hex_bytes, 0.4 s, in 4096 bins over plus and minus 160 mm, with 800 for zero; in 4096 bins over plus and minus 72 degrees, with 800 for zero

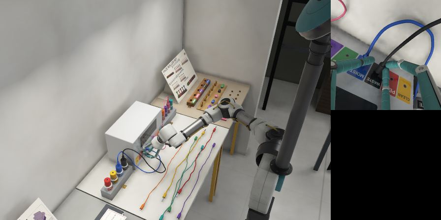R -115 1421 1357, -45 87 23, -44 1 -90, 18, tips 0 -33 199, 7 2 201, -5 3 200. Base. Camera 2341, 0 62 79, 100 0 0

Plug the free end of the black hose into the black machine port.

8627EF7C6800800800E5C8008008007FF8197FA79F87B820800800800
